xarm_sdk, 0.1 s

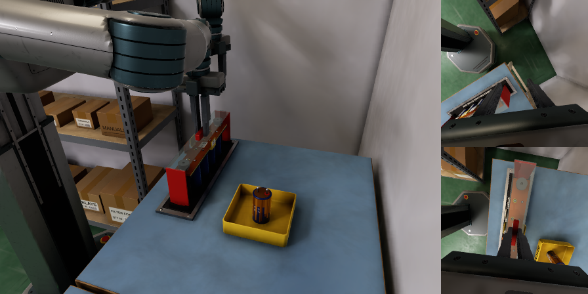R 462 79 145, 0 0 -100, 99 -11 0, 13. L 437 328 178, 0 0 -100, 50 87 0, 70. Base. Camera 699 -665 557, -21 83 -52, 97 22 -3
right.set_servo_cartesian([461.9, 78.5, 144.8, 179.7, 0.2, 83.7])
right.set_gripper_position(88)
left.set_servo_cartesian([437.1, 328.0, 178.3, 179.9, 0.2, 150.2])
left.set_gripper_position(463)
base.move(0.0, 0.0, 0.0)

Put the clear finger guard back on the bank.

right.set_servo_cartesian([462.2, 78.1, 132.6, 179.8, -0.1, 83.7])
right.set_gripper_position(2)
left.set_servo_cartesian([438.5, 328.5, 177.8, 180.0, 0.1, 150.2])
base.move(-0.1, 0.1, 0.0)
